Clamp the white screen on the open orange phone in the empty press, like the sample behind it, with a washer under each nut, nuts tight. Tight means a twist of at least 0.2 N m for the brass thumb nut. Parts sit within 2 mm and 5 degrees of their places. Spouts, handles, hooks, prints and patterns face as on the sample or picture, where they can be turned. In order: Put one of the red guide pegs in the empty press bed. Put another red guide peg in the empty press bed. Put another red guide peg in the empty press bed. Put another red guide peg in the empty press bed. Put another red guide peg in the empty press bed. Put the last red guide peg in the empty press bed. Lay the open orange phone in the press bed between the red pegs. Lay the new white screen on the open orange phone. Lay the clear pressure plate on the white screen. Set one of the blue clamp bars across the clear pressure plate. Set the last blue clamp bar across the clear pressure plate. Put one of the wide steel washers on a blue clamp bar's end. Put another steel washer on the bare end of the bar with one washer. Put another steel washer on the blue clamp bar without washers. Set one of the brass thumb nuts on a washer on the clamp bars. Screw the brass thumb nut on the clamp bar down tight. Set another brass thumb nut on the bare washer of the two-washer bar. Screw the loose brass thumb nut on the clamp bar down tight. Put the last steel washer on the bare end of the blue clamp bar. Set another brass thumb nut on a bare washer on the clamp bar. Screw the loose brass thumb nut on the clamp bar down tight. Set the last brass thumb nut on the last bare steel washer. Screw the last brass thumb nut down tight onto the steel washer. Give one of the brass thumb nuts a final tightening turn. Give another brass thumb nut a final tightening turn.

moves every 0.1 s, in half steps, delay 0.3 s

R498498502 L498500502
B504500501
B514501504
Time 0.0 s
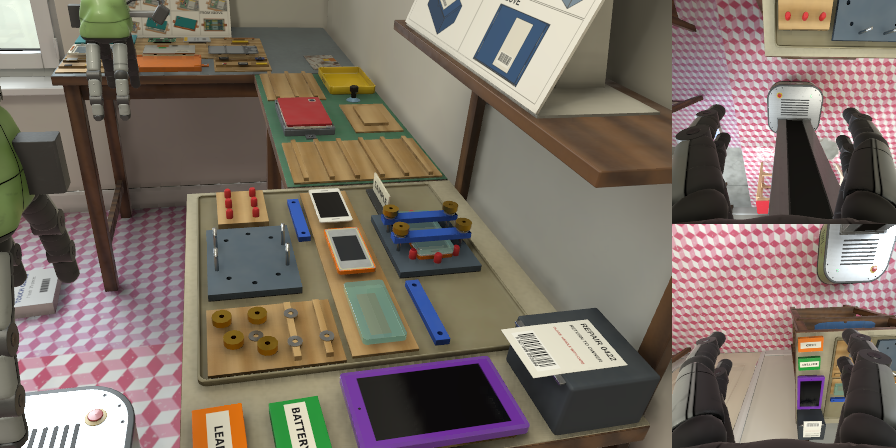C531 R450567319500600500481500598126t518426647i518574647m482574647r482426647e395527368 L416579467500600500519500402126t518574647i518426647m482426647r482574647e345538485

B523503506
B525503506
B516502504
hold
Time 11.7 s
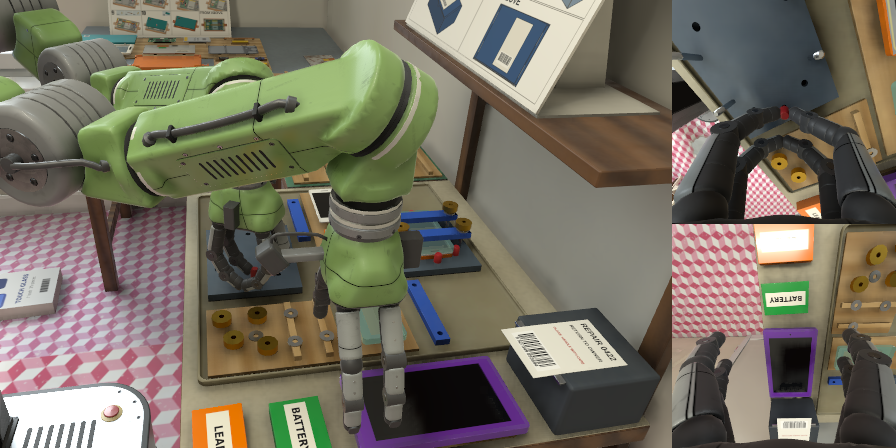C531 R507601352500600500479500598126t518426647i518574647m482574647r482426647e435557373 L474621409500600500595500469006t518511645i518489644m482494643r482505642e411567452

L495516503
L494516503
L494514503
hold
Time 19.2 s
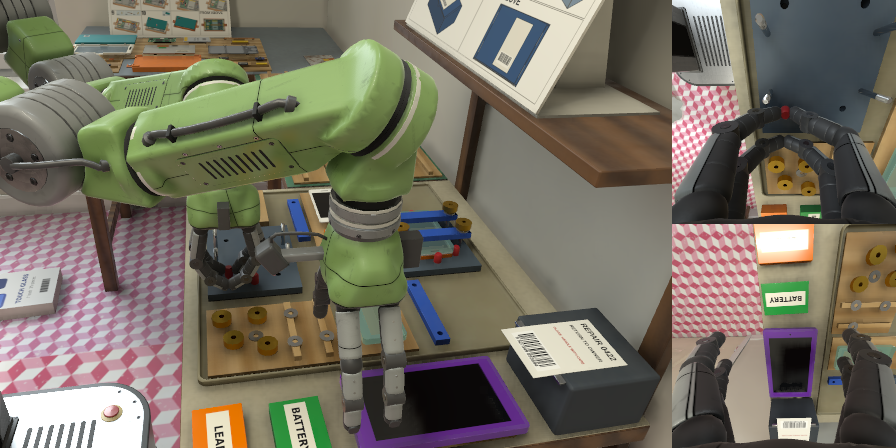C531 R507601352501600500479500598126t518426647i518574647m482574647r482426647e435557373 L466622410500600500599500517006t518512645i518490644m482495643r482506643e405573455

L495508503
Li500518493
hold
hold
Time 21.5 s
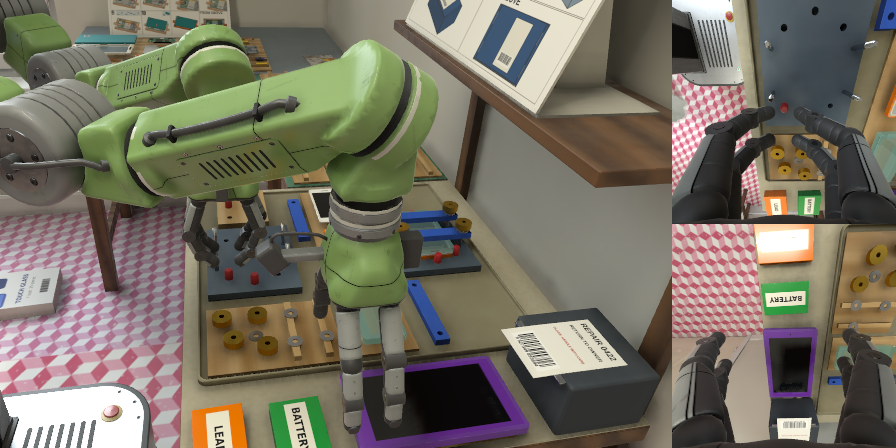C531 R507601352500600500479500598126t518426647i518574647m482574647r482426647e435557373 L466612414501600500599500517020t518518646i518482646m482482646r482518646e404570457

L504520616
L505520614
L505520614
L503514595
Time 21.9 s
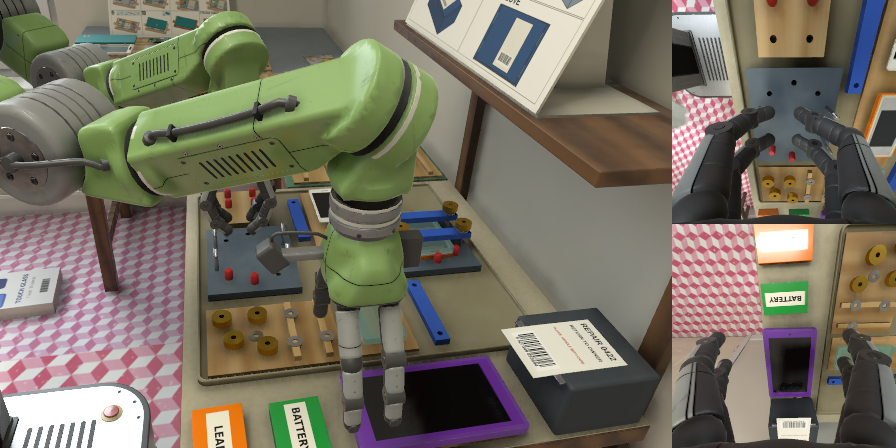C531 R507601353500600500479500598126t518426647i518574647m482574647r482426647e435557373 L468614437500600499599500517020t518518646i518482647m482482646r482518646e400573468

L501510567
L499506534
L500502514
hold
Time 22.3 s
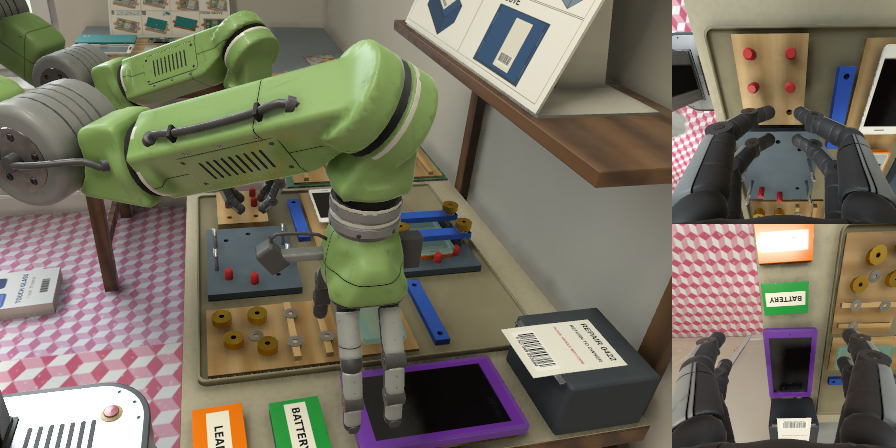C531 R507601352500600500479500598126t518426647i518574647m482574647r482426647e435557373 L469618459500600499599500517020t518518646i518482647m482482646r482518646e396576477

hold
hold
L498506500
L498514500500500498500t500498500i500503500m500502500r500498500
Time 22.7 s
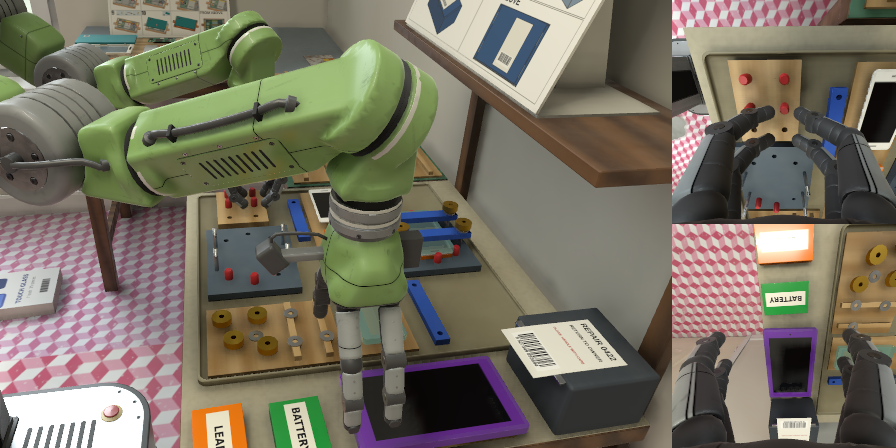C531 R507601352500600500479500598126t518426647i518574647m482574647r482426647e435557373 L469619463500600500599500517020t518518646i518482647m482482646r482518646e396576478

L498516500t500499500
L498512500t500493498i500511497m500510497r500490497
L498508500t500497500i500502500m500503500r500497500
Lt500495499i500507498m500506498r500494498
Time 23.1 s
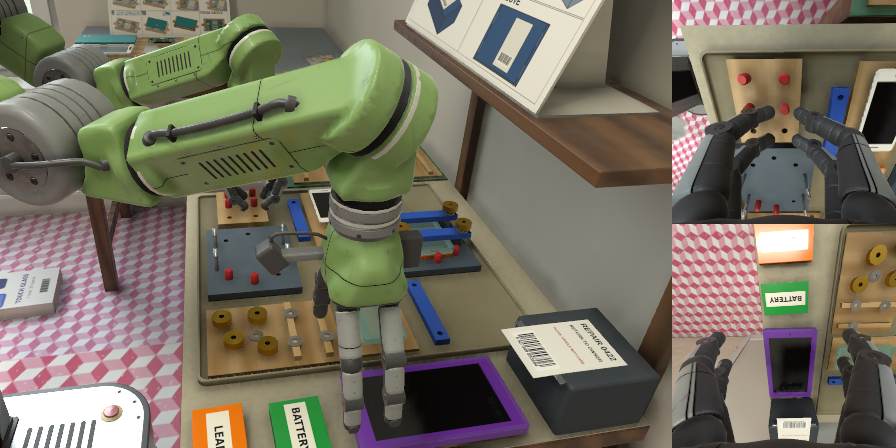C531 R507601353501600500479500598126t518426647i518574647m482574647r482426647e435557373 L469620463500600500599500517019t518518646i518482647m482482646r482518646e396577478

Lt500491496i500514494m500512495r500488495
Lt500486493i500522489m500519490r500480490
Lm500516492r500484492
Lt500485494i500521490m500515493r500486493
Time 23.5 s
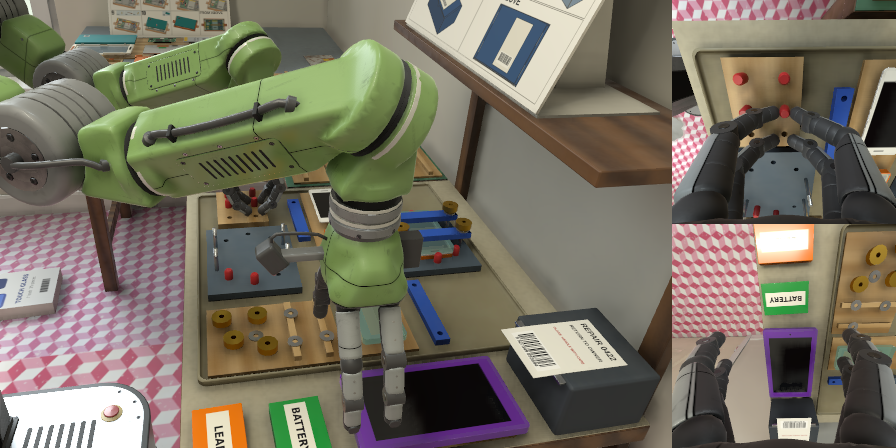C531 R507601352500600500479500598126t518426647i518574647m482574647r482426647e435557373 L469622463501600500599499517010t518513646i518487646m482488645r482512645e395578478

L498498502t500486494
hold
hold
L498478502
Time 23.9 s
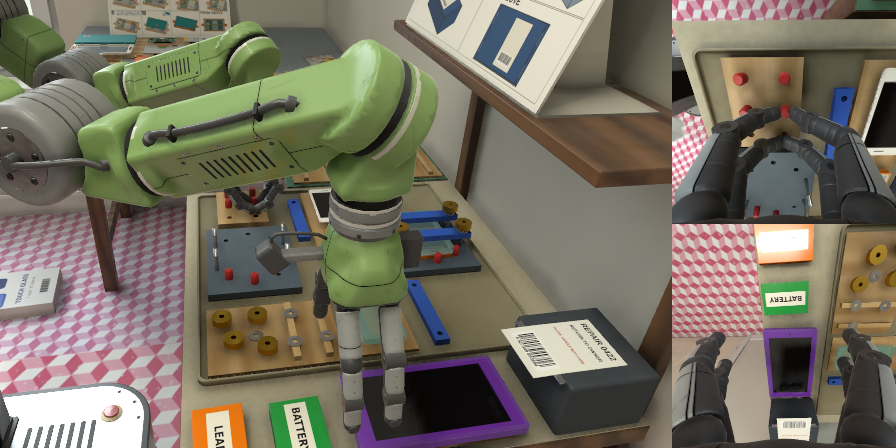C531 R507601352500600500479500598126t518426647i518574647m482574647r482426647e435557373 L469622463501600500599499517006t518512645i518490645m482494642r482505642e395578478

L499458496
L505460478
L510476455
L520484430
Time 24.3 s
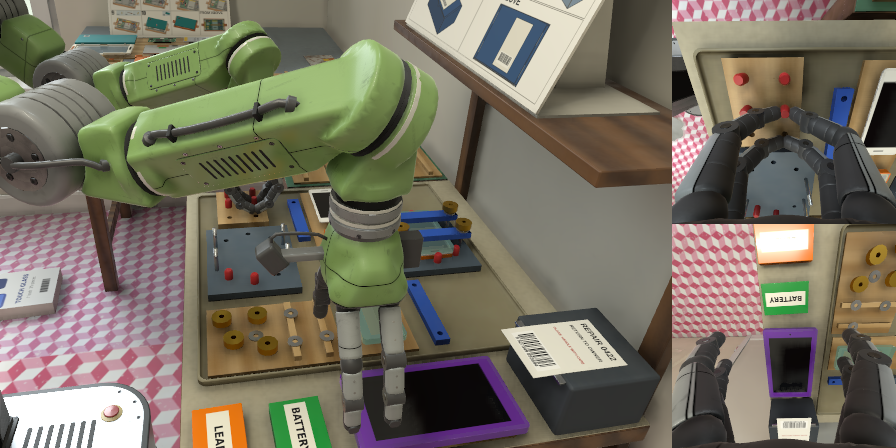C531 R507601352500600500479500598126t518426647i518574647m482574647r482426647e435557373 L469621463501600500599499517006t518512645i518490645m482495643r482505643e396577478

L526488413
L527490403500500500500
L528488401
L528488401
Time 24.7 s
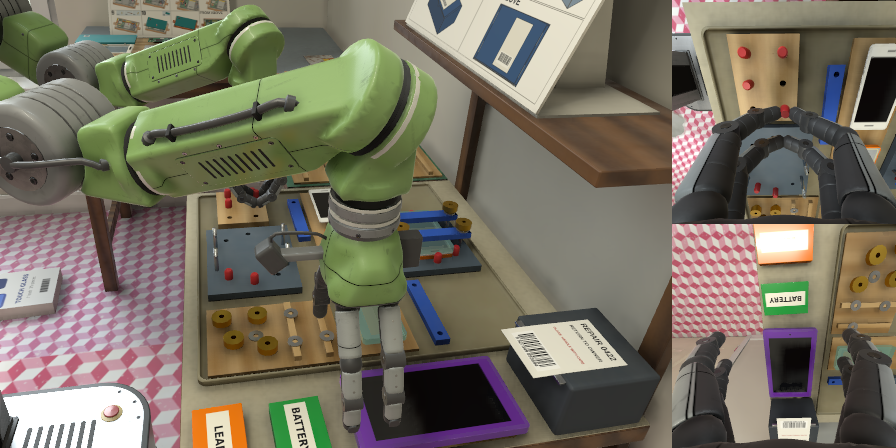C531 R507601353501600500479500598126t518426647i518574647m482574647r482426647e435557373 L472615454501600500599499517006t518512645i518490645m482495643r482505643e400574474

L527488403
L525490405
L524494412
L517514436
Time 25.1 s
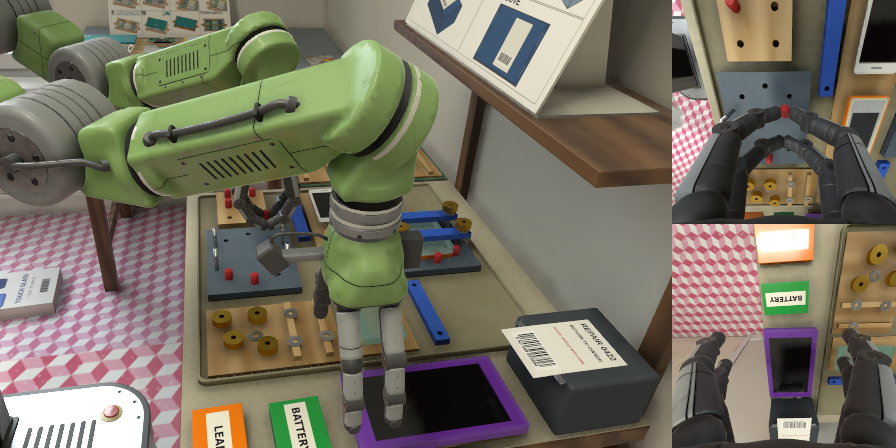C531 R507601352501600500479500598126t518426647i518574647m482574647r482426647e435557373 L478613434500600501599500517006t518512645i518490645m482495643r482505643e410569464

L509534461
L502542486
L500532498
L497518504
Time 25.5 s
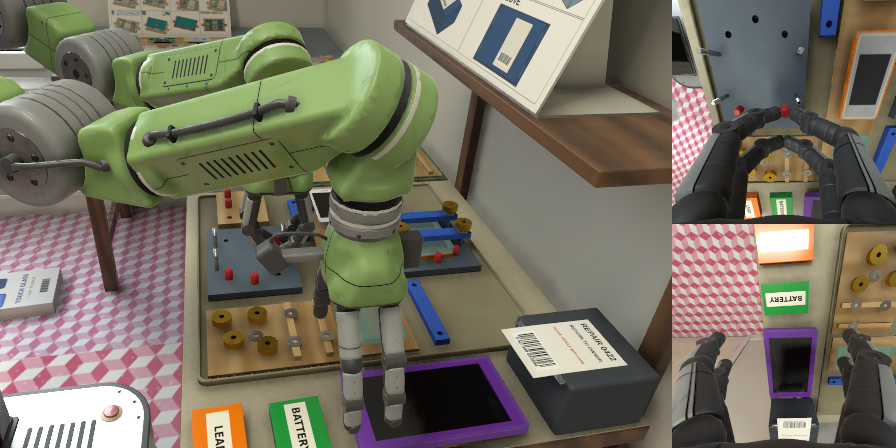C531 R507601352501600500479500598126t518426647i518574647m482574647r482426647e435557373 L484614415500600501599500517006t518512645i518490645m482495643r482505643e418563453

hold
hold
hold
L498500500
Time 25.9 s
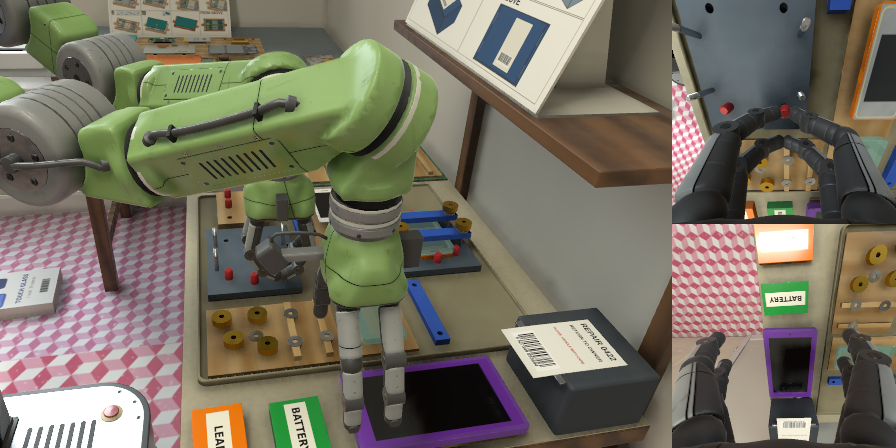C531 R507601353501600500479500598126t518426647i518574647m482574647r482426647e435557374 L484620414500600501599500517006t518512645i518490645m482495643r482505643e418565453

hold
L498500500
L498502500
L498506500
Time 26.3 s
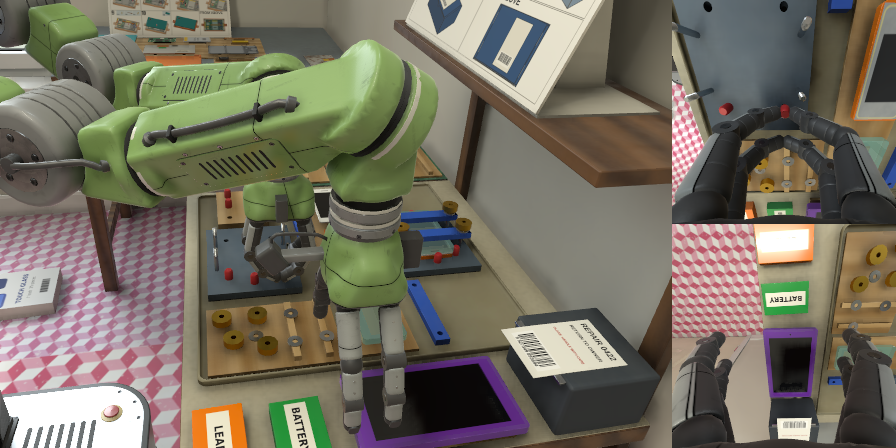C531 R507601352500600500479500598126t518426647i518574647m482574647r482426647e435557373 L484620414501600500599499517006t518512645i518490645m482495643r482505643e417565453

L496512501
L495514503
L493516505
L495512503
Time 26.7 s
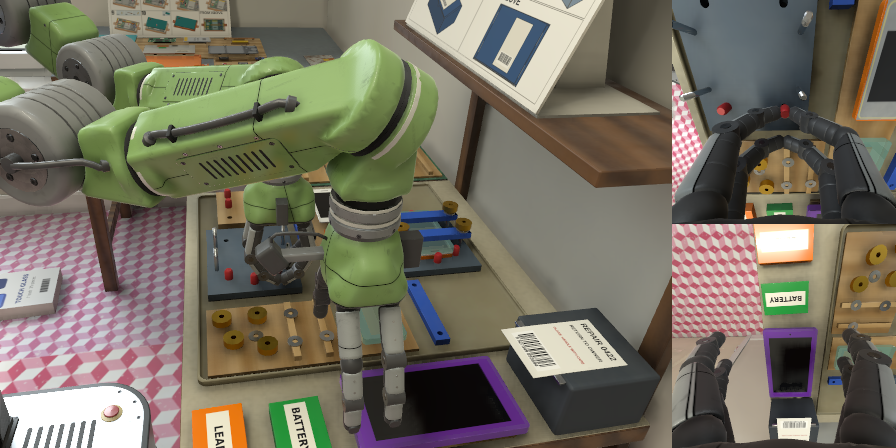C531 R507601352501600500479500598126t518426647i518574647m482574647r482426647e435557373 L484621413501600500599499517006t518512645i518490645m482495643r482505643e417565453

L495510503
L495508503
hold
hold
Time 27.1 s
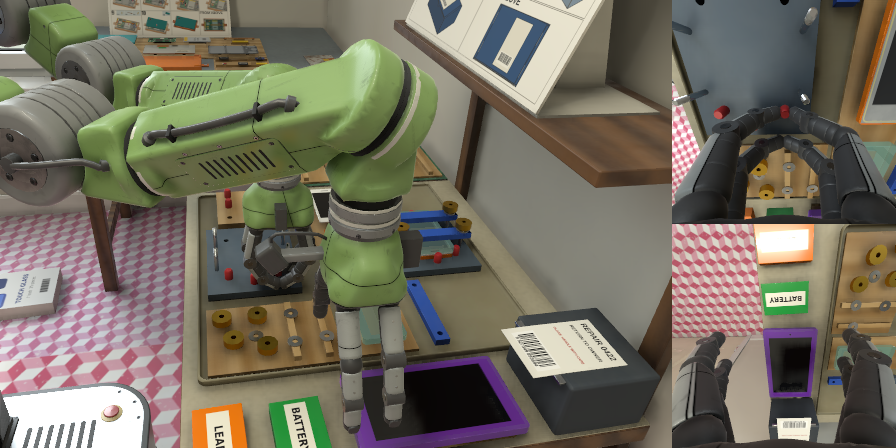C531 R507601352501600500479500598126t518426647i518574647m482574647r482426647e435557373 L484623414501600500599499517006t518512645i518490645m482495643r482505643e417566453

L495504503t500493497i500511496m500507497r500493497
L495500503t500501500i500501500m500501500r500499500
L495498503i500499500m500499500r500501500
L495496503t500501500i500498500m500499500r500501500
Lt500501500i500498500m500498500r500502500
L496496501t500502500i500498500m500498500r500502500
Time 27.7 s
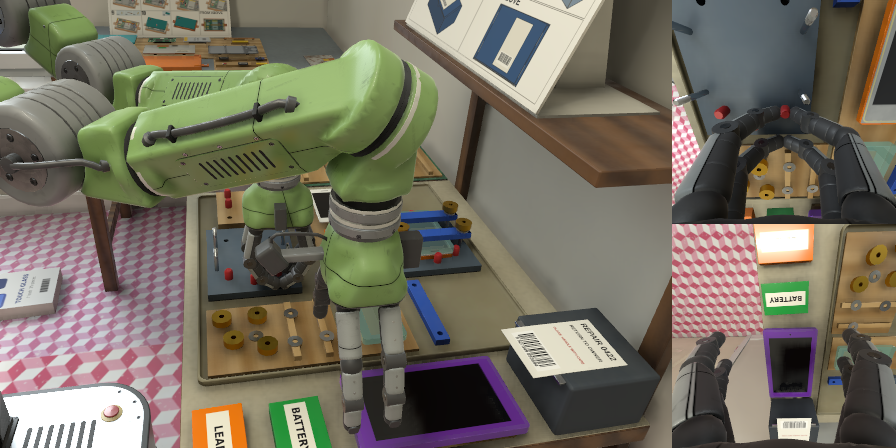C531 R507601352500600500479500598126t518426647i518574647m482574647r482426647e435557373 L484623414501600501599499517008t518513645i518489645m482494643r482507643e417566453

Li500498500
hold
L498494502
L500482502
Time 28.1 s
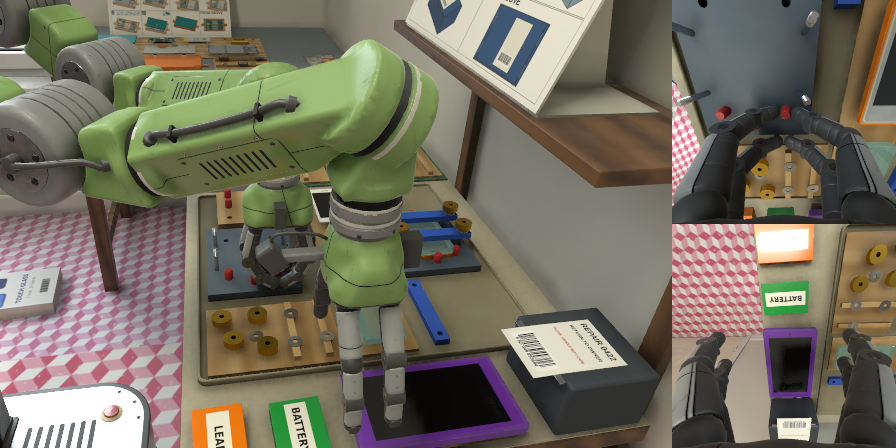C531 R507601353500600500479500598126t518426647i518574647m482574647r482426647e435557373 L483623414501600500599499517013t518516646i518486645m482491643r482509643e417566453

L497468504
L492448511i500498500m500496501r500504501
L485438524t500501500i500497500m500493502r500507502
L468456554t500502501i500497501m500493503r500507503
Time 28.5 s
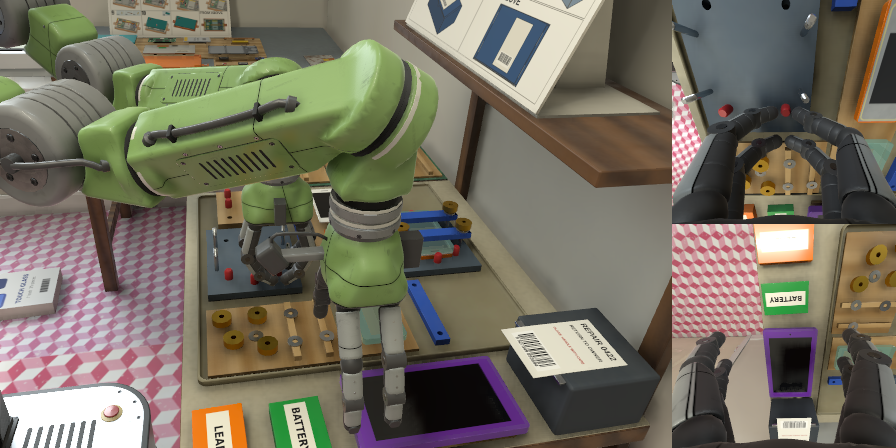C531 R507601352500600500479500598126t518426647i518574647m482574647r482426647e435557373 L484620414501600500599499517014t518516646i518486645m482491643r482509643e417566453

L454490583m500494502r500506502
L444512599i500498501
L443518605
L443520605
